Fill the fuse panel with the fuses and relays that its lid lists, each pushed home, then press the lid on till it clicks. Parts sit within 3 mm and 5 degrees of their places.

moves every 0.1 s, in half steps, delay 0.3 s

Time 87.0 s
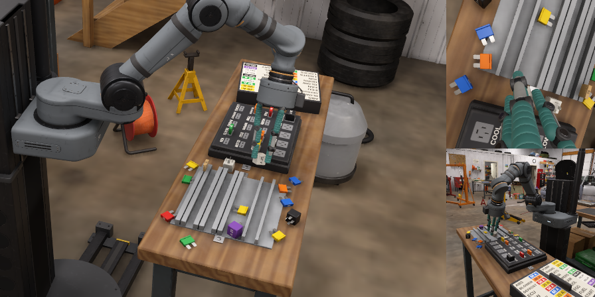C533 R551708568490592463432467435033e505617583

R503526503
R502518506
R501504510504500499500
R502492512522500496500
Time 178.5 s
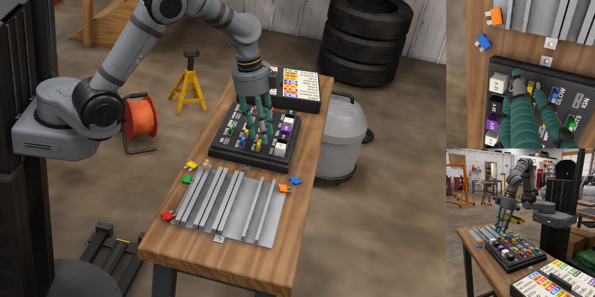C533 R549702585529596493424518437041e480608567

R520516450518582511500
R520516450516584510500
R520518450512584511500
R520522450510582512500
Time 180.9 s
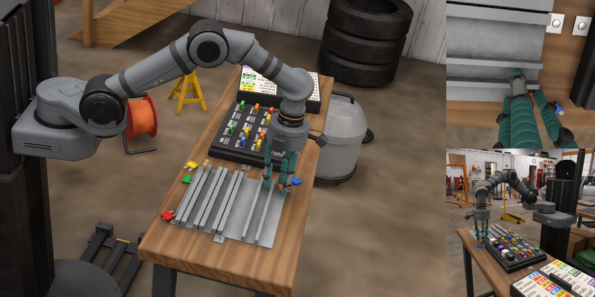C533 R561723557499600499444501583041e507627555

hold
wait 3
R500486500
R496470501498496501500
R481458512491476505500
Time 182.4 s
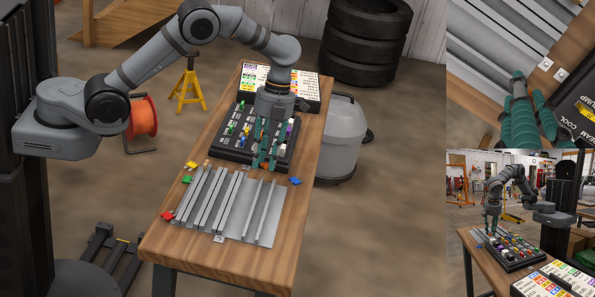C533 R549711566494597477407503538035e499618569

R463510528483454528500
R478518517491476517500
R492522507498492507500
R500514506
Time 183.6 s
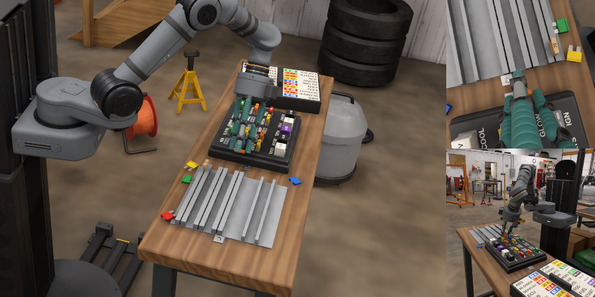C533 R535710580487587452406474479035e499619589

R500464508504490499490
R493460511511466503500
R486466515516438506500
R484478517518424503500
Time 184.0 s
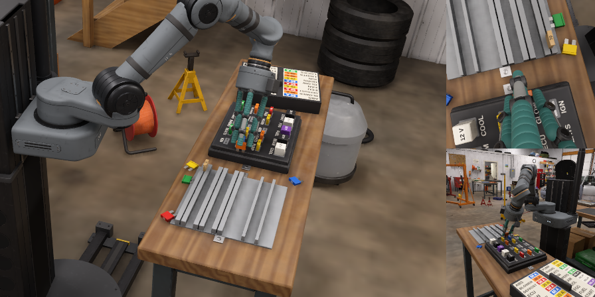C533 R536707584488587452406474478035e499619592

R483492520515422502500
R485502519510422499500
R486504521507422496500
R484506522502422493500
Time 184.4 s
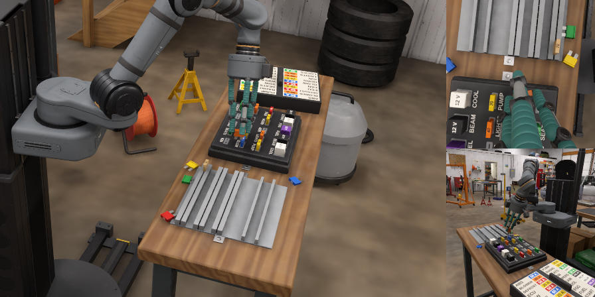C533 R534700587504591459423477440034e487609586

R483508520497422490500
R485512519493424490500
R487514519490430488500
R492518515491450490500
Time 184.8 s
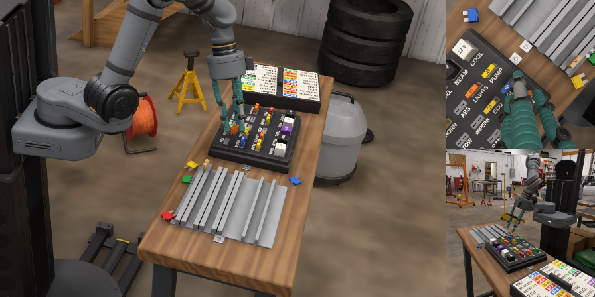C533 R531701592528592473470482406034e472603577

R494520508494472494500
R497512505498488499500
hold
R500500500
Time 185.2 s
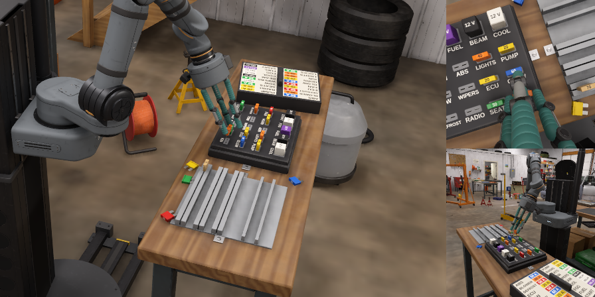C533 R528703595545588485514477404034e464601572

hold
hold
R500504500503500503500
R500506500504498507500
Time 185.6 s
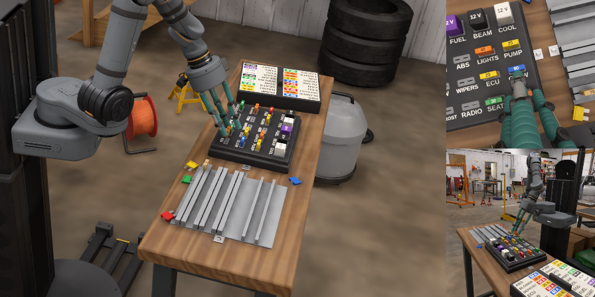C533 R527705596547587488522475406034e464601572

R502508499504498505500
R500508500
R498510501
R500510500
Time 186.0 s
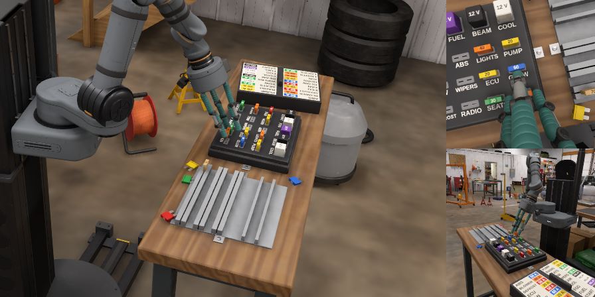C533 R527706596545589490523477405034e465601571

R500512500
R502516499
R502522499
R504526499
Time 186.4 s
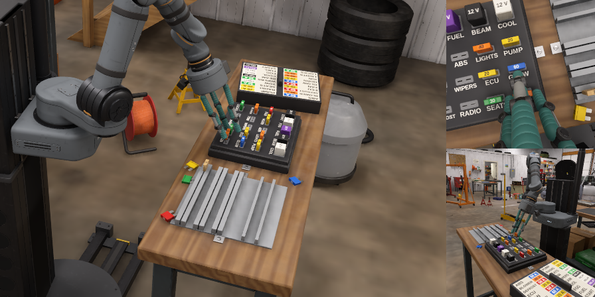C533 R527707596545589490523477405034e465601572

R504530499e510516505
R504504501500500500500e498502501
R504500501501500502500
hold
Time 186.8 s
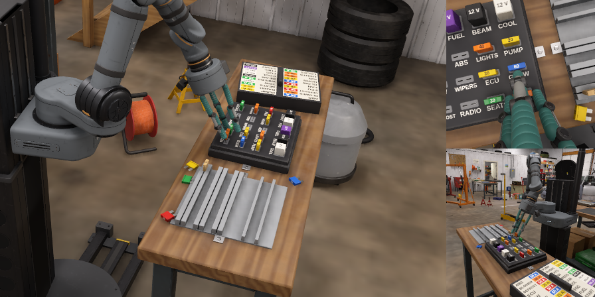C533 R527708596546588490523477405035e465601572

hold
hold
hold
R499494498
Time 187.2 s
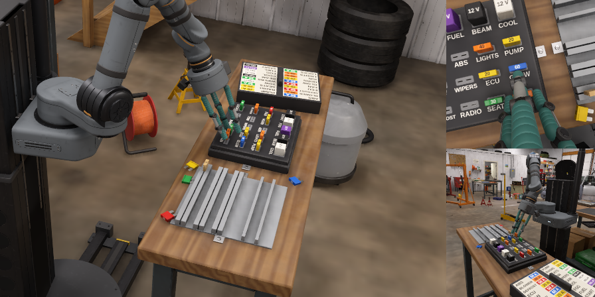C533 R528708596545589490523478405034e465602572

R498488499
hold
R500496500
hold
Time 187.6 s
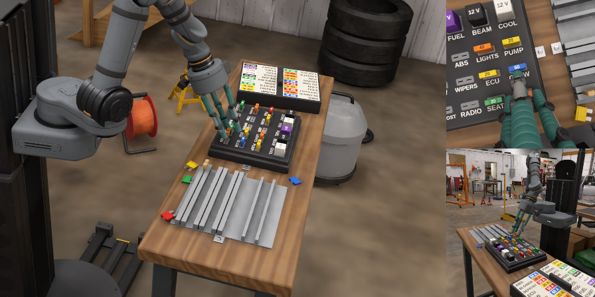C533 R528707596545589490523478405034e465601571

R500500500
hold
R500504500498502499500
R502506501497504497500
R502508501499502496500
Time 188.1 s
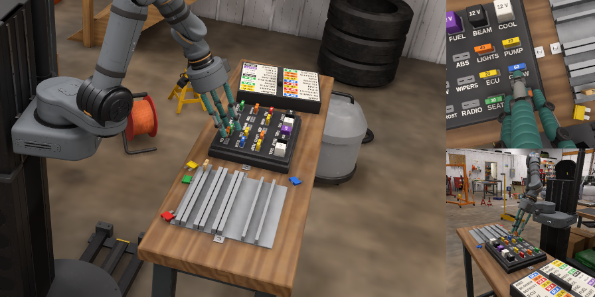C533 R527706596545589490523478405034e464601571

R500508500
R498510499
R500510500
R501512502
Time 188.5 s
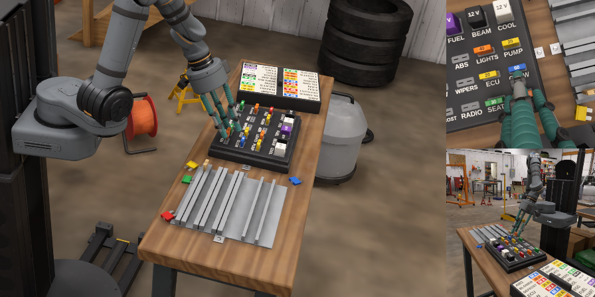C533 R528707596546588488521476405034e465601572

R500512500
R502514499
R502514499
R502518499
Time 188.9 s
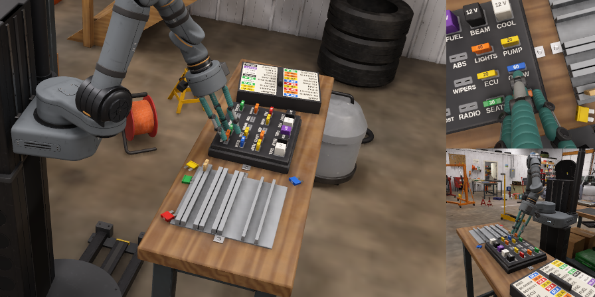C533 R527709596547588489521476405034e466602573

R502520499
R504520499
R504516499
R504518499
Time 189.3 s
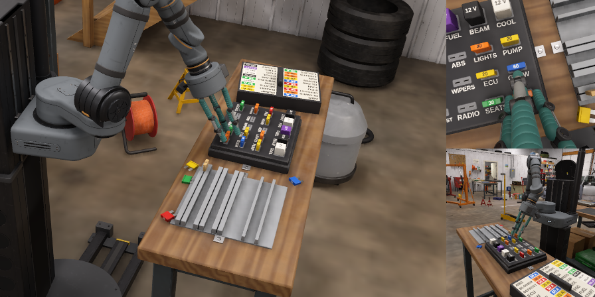C533 R527710596547587489521476405034e466603574

hold
hold
R502510499
R500502500501500502510
R500502500500500500506
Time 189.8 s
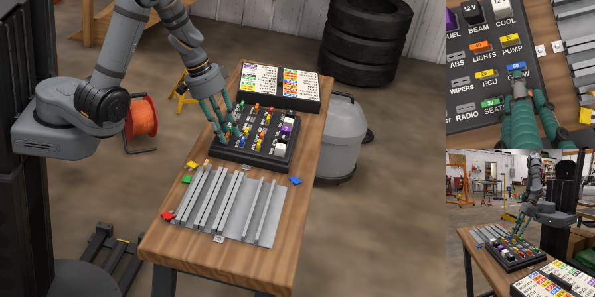C533 R527711596547587489521476405034e467603574

hold
hold
R500494500
R502478499
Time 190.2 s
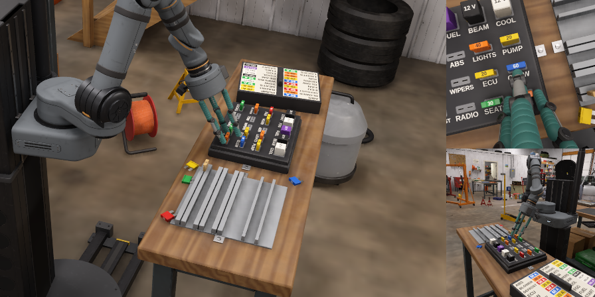C533 R527711596547587489522476405040e466603574

R499460498502506501505
R489458485516530504500
R479468473530556503500
R473486464539574505500
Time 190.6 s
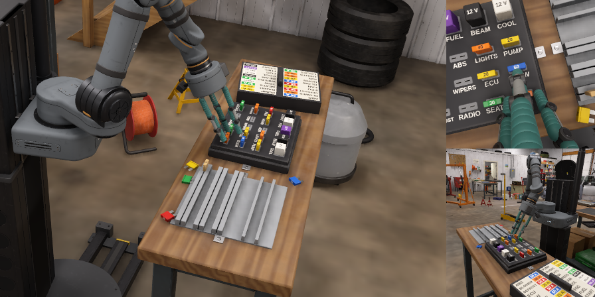C533 R528708596547587489521476405040e466602573

R470502463540580507500
R470512463538584507500
R470514463535584506500
R470516463531584507500
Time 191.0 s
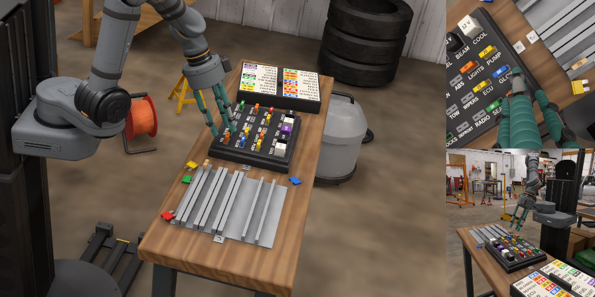C533 R523703590540591490478499402045e460599565

R469516461532586509500
R470516463530588508500
R470514463526586509500
R470514463524588510500
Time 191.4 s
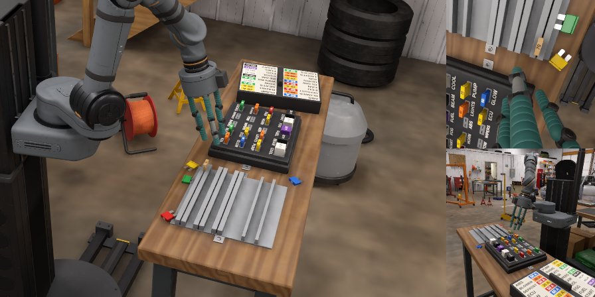C533 R517705583531595492430517431045e457599560

R470514463522588510500
R469516461518588511500
R469516461516590512500
R470516463514590510500
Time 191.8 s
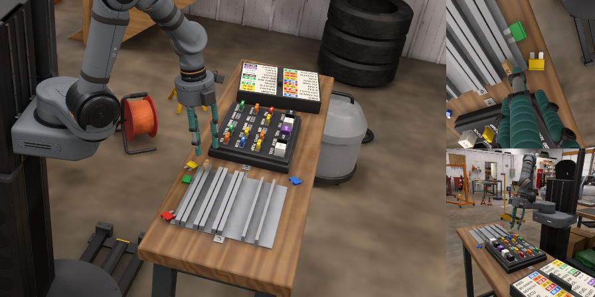C533 R509709574519598495402520503045e456599555

R470518463512588511500
R471520465508586512500
R473524466505580511500
R480524477502556508500
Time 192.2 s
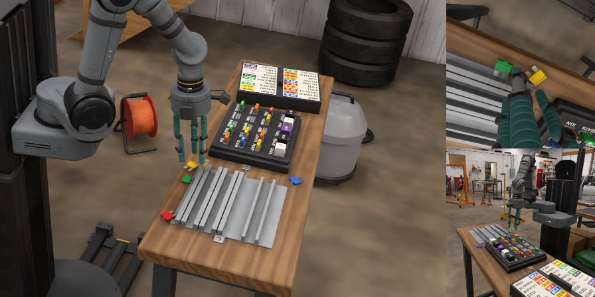C533 R503712566509600498425508566045e455599552

R490520486502534506500
R494512494
R499504498500504500500
hold
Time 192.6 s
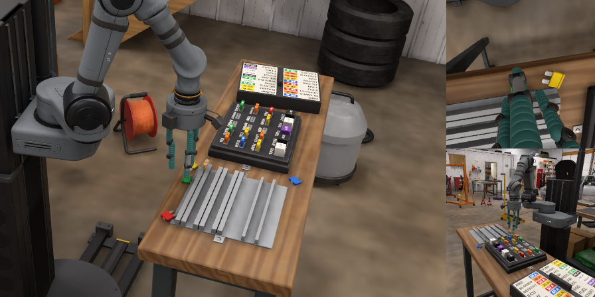C533 R498717560501600499467501594045e458600550

hold
R501514502
R501528502
R500528500
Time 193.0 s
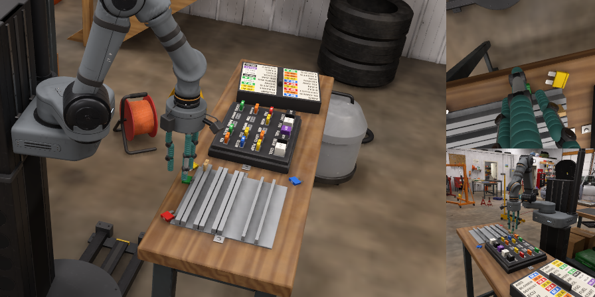C533 R497718559500600499471501596045e459600550

R500520500
R498510501
hold
R500500500
